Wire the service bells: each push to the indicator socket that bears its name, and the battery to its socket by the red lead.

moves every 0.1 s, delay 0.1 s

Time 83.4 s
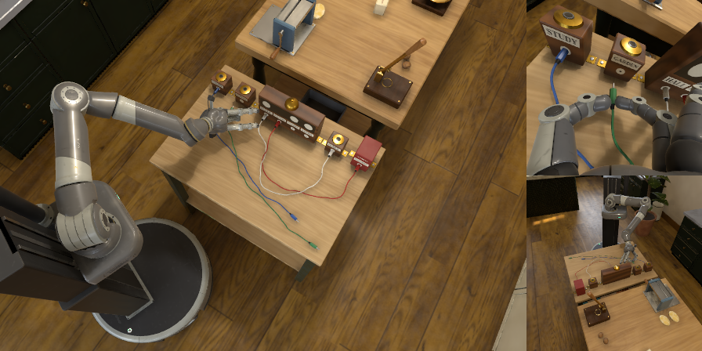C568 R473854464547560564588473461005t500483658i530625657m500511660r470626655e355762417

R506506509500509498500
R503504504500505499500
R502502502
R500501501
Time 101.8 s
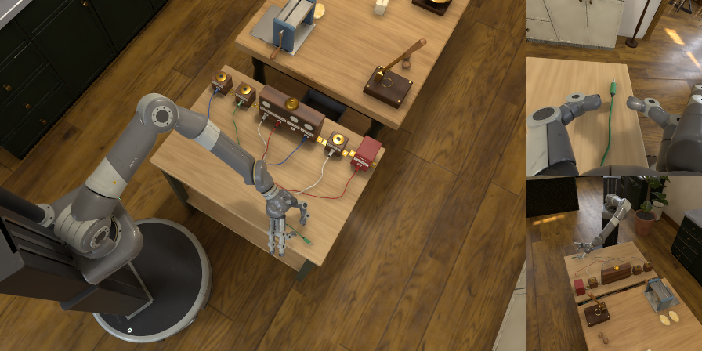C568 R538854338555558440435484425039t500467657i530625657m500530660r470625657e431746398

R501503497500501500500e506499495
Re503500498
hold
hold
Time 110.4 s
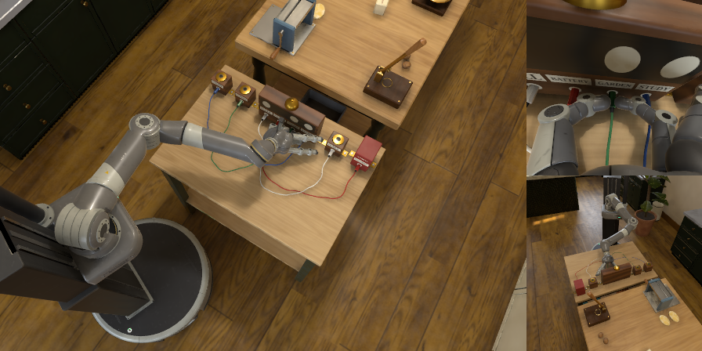C568 R534857442548560564584489446005t500482659i530627654m500510661r470626655e404801413

R501499503t500514491i500499501m500478485
R501499502t500505498m500492496
R500498501t500499500i500500499m500501500
R499497500t500498500i500501499m500502500
R497492497t500496500i500501499m500504500
R495486492t500495500m500505500
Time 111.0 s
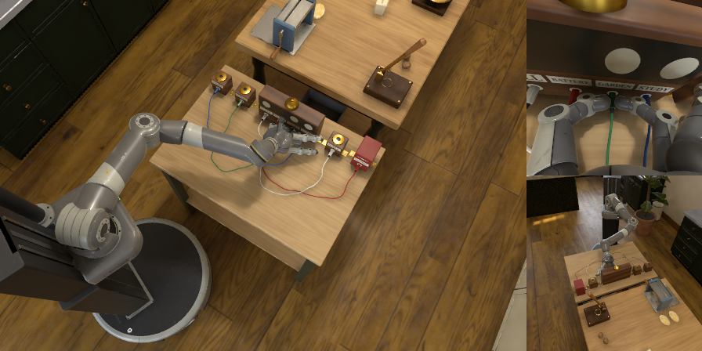C568 R534856442549560564584489446006t500481659i530627654m500511661r470626655e403800413

R490476484t500489500i500498502m500513500r500499501e490492505
R485468477t500483501i500498502m500520499e487491506
R481465471t500482507i500498502m500525510e489491505
R480466468t500483511m500520511e492490504
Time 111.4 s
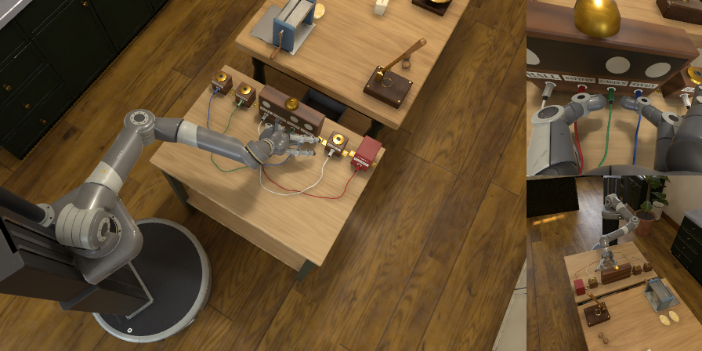C568 R530846436549559564583489446027t500472659i530626655m500523661r470626656e400797415

R480468465i500499501e493489504
R479469464e496489503
R480471466t500497502m500501501e499490502
R482476468t500497502
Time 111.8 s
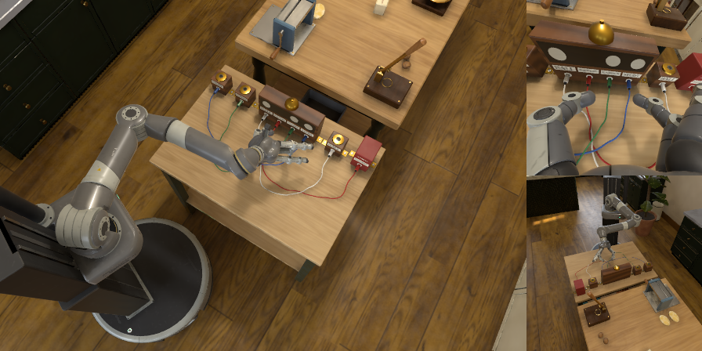C568 R520831421550559564583489446063t500456669i530625656m500542671r470625656e396793417

R488484478t500500499
R493492488t500502499
R498497495
R500499498
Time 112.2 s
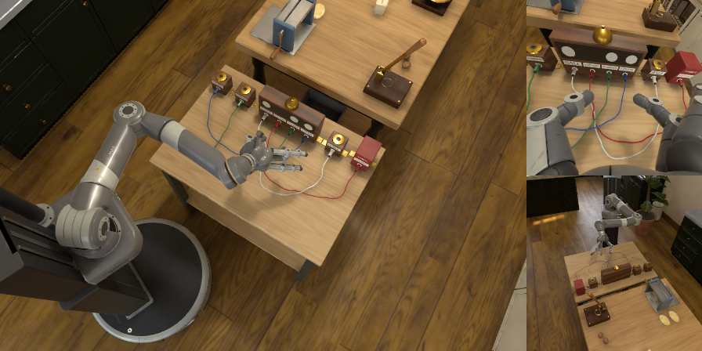C568 R514824411549559564583489446066t500454671i530625656m500543672r470625656e395789418

hold
hold
hold
hold
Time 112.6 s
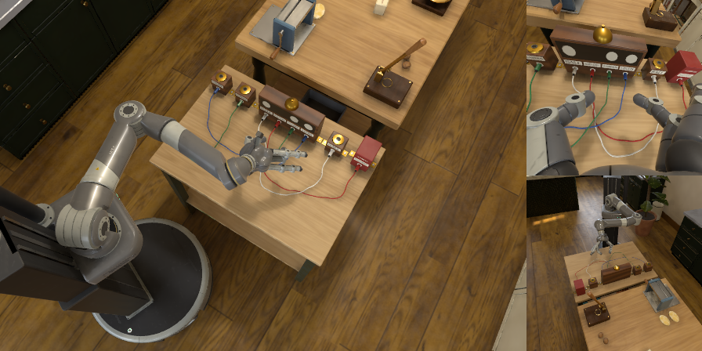C568 R514824411549559564584489446064t500455670i530625656m500543672r470625656e396789418

hold
hold
hold
hold
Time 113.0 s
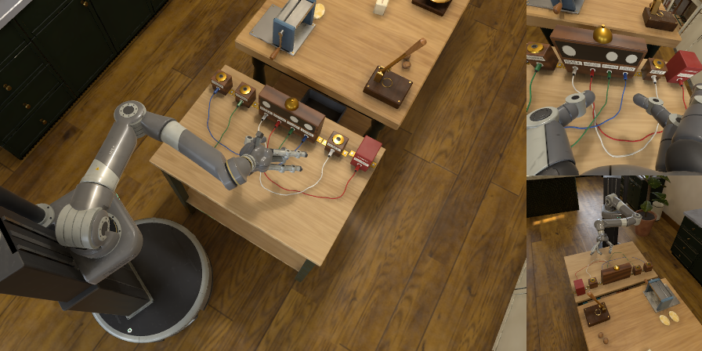C568 R514824411549560564584489446064t500455670i530625656m500543672r470625656e396789418

hold
hold
hold
hold
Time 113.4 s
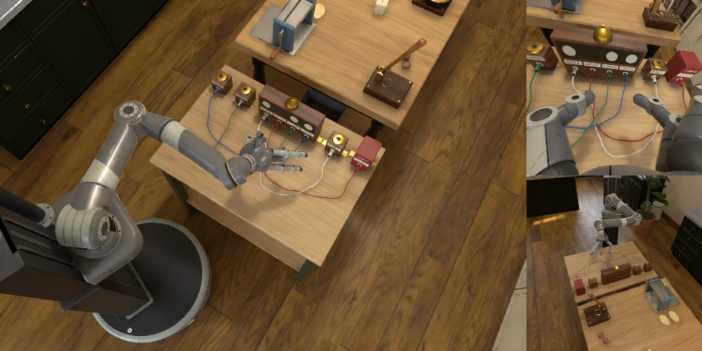C568 R514824411549560564584489446064t500455670i530625656m500543672r470625656e396789418

done
